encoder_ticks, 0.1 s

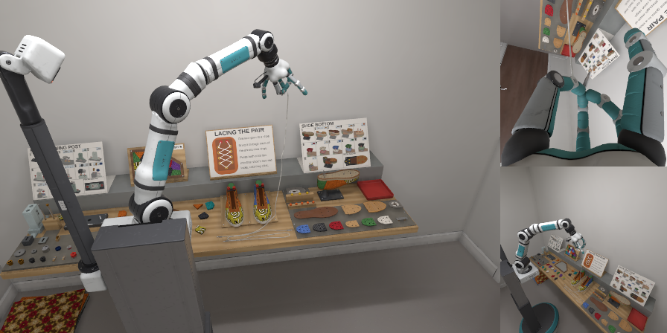R joints 55 17 61 3 69 -27, 447 -537 766, 35 -42 -84, 78 -37 51, 0, tips 0 -9 134, 90 -29 145, 7 7 134, -3 2 135, -89 -29 145. Torso joints 909. Base. Camera -833 -279 1203, 85 -6 -53, -10 -99 -5
2677,2237,2742,2082,2839,1746,0,0,-9,134,90,-29,145,7,7,134,-3,2,135,-89,-29,145,909,0,0,2048

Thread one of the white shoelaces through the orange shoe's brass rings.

2676,2249,2746,2076,2844,1739,0,0,-4,130,90,-29,144,3,4,130,0,0,132,-90,-29,145,909,0,0,2048
